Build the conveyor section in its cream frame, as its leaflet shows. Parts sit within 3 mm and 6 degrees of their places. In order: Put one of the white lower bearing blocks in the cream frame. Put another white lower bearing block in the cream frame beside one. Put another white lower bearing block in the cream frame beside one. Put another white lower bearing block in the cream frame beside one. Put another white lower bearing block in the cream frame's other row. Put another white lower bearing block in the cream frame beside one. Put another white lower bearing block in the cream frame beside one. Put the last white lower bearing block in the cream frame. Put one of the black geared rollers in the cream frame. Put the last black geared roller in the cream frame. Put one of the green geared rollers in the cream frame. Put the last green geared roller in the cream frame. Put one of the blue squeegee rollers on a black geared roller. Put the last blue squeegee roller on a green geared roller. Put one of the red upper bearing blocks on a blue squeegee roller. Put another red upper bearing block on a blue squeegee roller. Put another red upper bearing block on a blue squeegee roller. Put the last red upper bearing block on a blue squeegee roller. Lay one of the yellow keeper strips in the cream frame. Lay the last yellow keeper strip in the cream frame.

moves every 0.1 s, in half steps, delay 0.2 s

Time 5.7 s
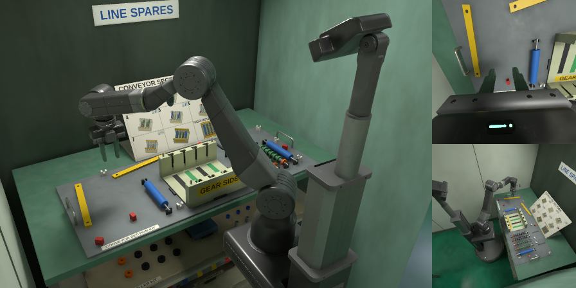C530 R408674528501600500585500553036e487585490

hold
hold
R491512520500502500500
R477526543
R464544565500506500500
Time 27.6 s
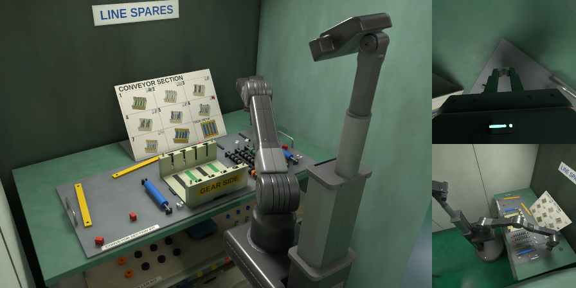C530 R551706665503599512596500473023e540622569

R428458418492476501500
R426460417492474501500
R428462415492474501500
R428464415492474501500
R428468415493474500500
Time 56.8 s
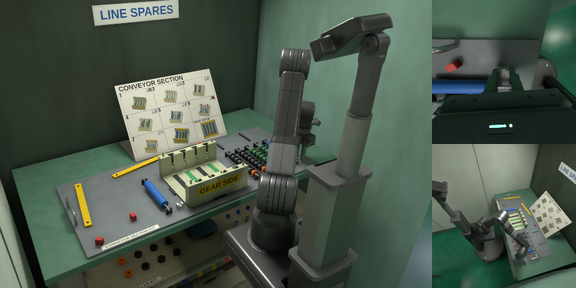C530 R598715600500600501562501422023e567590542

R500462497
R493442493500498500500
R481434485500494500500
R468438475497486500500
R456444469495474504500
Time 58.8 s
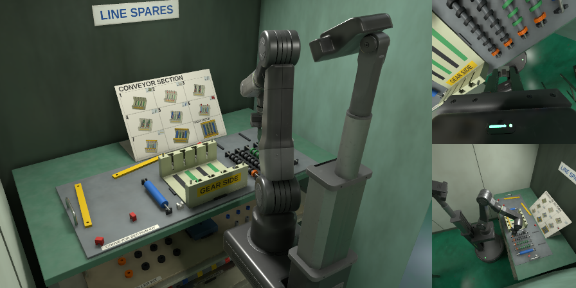C530 R548681563502598483600499509023e544567500

R434496451493466500500
R434500451493466500500
R437506451494464498500
R442514457494466498500
R452522464496472499500
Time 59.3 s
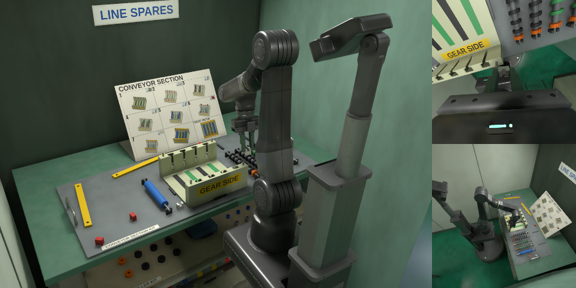C530 R530680551510597479591499541023e540565493

R467528474496480499500
R481530485
R490524493
hold
hold
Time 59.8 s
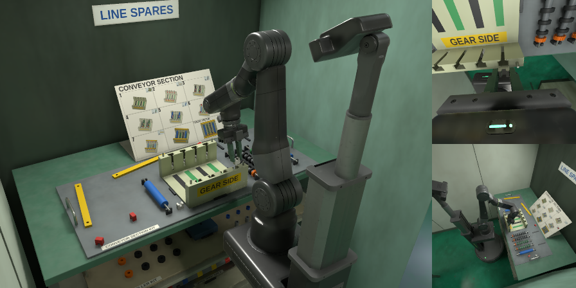C530 R522687545515596478584500554023e535566495

hold
hold
R500500500
R502500501
hold
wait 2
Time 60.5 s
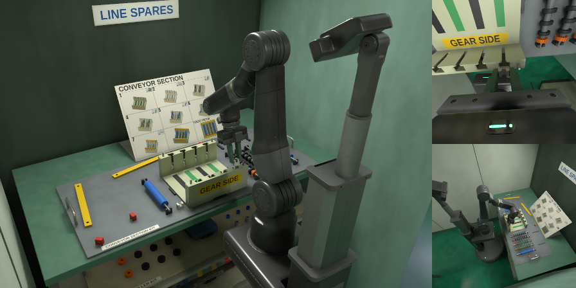C530 R522687545514596478584500554023e535566495

R500510500
R500520500502500501500
R499516502505500503500
R499506502508500506500
R500502500516500511500
R501502498524500514500
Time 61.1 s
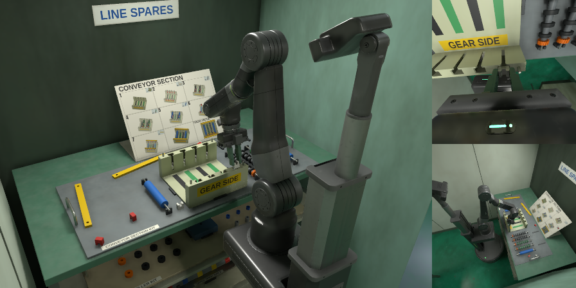C530 R522690546513597480584500554023e535567496

R502502497526500516500
R502506497523500516500
R501510498515500510500
R501512498
hold
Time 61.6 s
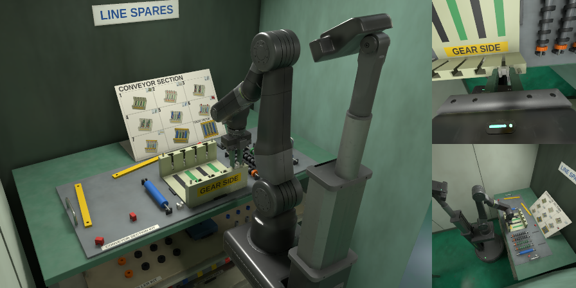C530 R522692545500600500584500554023e541564486

hold
R501500498
hold
R500500500500500500513
hold
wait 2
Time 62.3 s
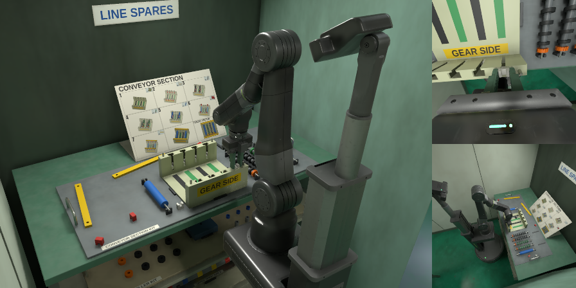C530 R522693545500600501584500554023e541564487

hold
hold
hold
hold
R501480498
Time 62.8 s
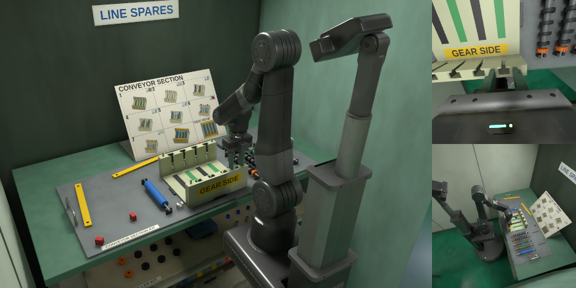C530 R522693545500600500584500554036e541564487

R502460501
R508456510
R516468526500504500500
R526482547498514499500
R536494564498522499500
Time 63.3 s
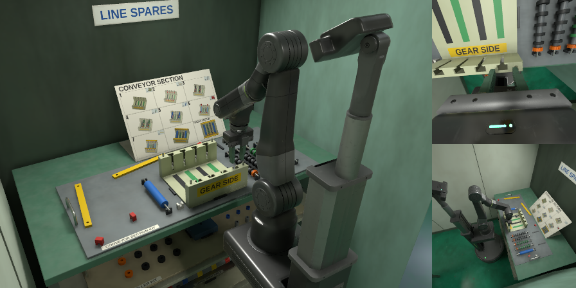C530 R524685547499600501585500553036e544564482

R540504572500530500500
R543508571500534500500
R542512573501536498500
R543514574501536498500
R542514573501536498500
